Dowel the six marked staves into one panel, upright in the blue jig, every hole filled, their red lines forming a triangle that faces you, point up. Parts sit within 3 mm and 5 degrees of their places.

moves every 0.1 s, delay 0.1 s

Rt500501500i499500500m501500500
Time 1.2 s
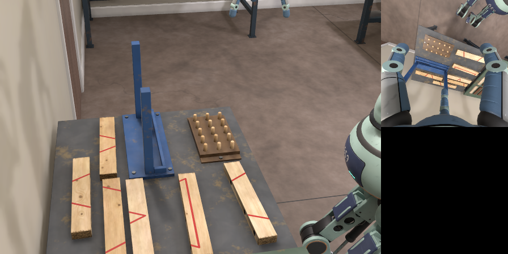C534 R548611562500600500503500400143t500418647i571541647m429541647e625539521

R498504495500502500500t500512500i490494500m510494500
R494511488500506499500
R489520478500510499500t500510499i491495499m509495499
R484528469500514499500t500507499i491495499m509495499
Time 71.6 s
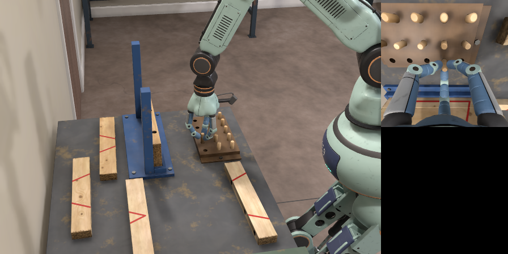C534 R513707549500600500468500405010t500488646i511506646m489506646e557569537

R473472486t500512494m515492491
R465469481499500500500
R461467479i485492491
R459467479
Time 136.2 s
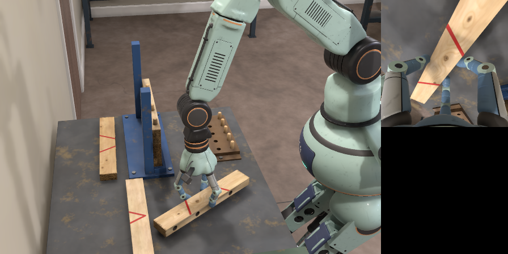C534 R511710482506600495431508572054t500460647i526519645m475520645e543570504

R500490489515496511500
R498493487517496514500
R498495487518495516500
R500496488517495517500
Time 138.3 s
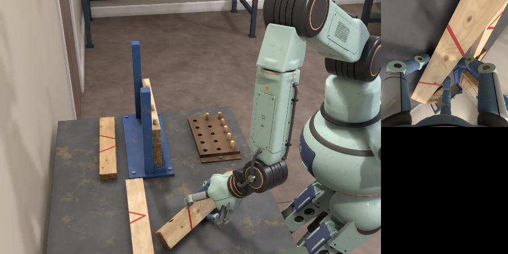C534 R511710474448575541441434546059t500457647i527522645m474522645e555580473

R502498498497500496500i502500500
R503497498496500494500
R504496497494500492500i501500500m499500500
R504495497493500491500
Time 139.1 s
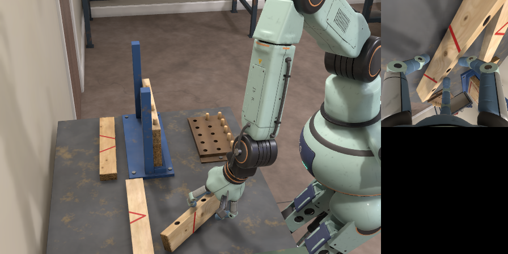C534 R515707471465590528429456555062t500458647i530522645m471523645e555571482

R505495495491501489500i504499501m495499501
R501493500493500490500i503499501m496499501
R495492504493500491500i503499501
R490493509491500488500i502500500
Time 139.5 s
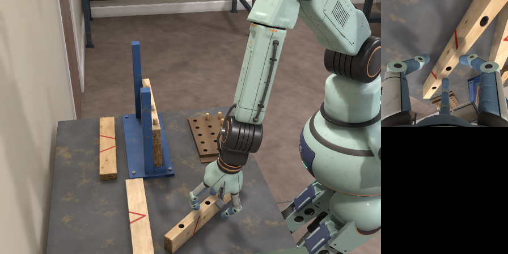C534 R517705469480597516424474559066t500458647i534521646m466522646e555566489

R486496513488500485500m499500500
R487502509489499487500
R494510503494499493500
R500515499498500498500
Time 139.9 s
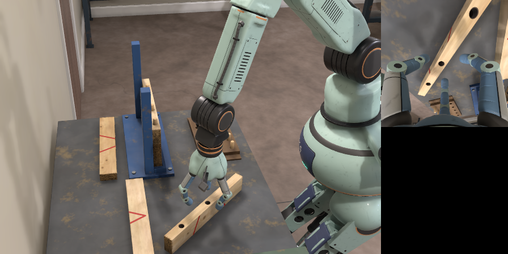C534 R512704473499600501421499561068t500458647i536521647m464522647e548567498

R502515499
R501510500
R501505500
hold
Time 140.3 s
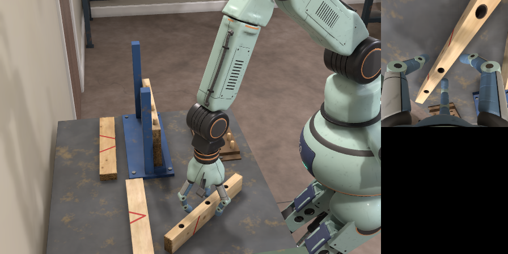C534 R513709472500600500421500562068t500458647i536521647m464522647e546570497

hold
hold
Rt500512500i490494500m510493500
hold
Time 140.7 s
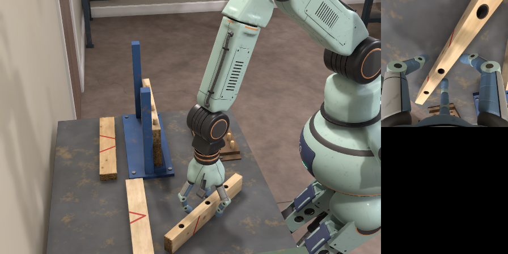C534 R513710472500600500421500562067t500459647i536521647m464521647e546570497

Rt500513500i490494500m510493500
Rt500513500i490494500m511494500
Rt500511500i490494500m510494500
Rt500506500i496497500m505497500
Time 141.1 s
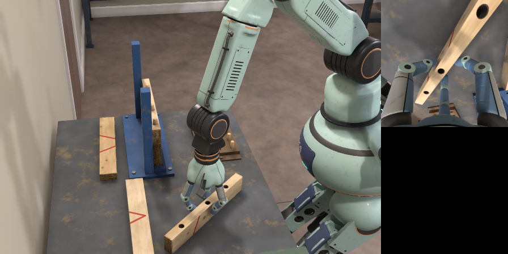C534 R513710472500600500421500562036t500476647i523514647m477514647e546570497

Rt500503499m503497499
R500500500t500507497i495496497m506495497
Rt500511495i489492495m511492494
Rt500514494i486490493m514490493
R500495500t500514494i490491495m511490494
R499486501500499500500t500513494i494491496m506490496
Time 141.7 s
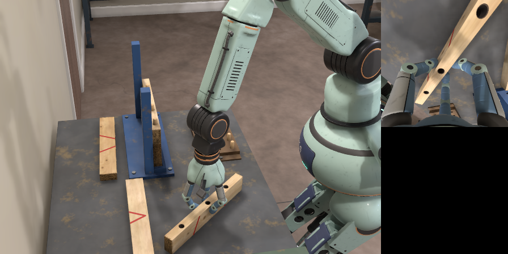C534 R513710472500600500421500562026t500477647i516512645m485513645e546570497

R497478508500497500500i496491497m504490497
R495475519500495500500i497490497m503489497
R492475531500491500500
R488475541501488500500
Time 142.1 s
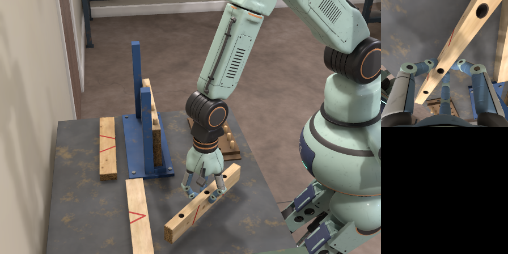C534 R512702476500600500419500558024t500477647i515512645m486512645e550564502

R486475547501486499500i493493496m508492495
R485476549501485499500
R485477549500485500500
R485477549500485500500
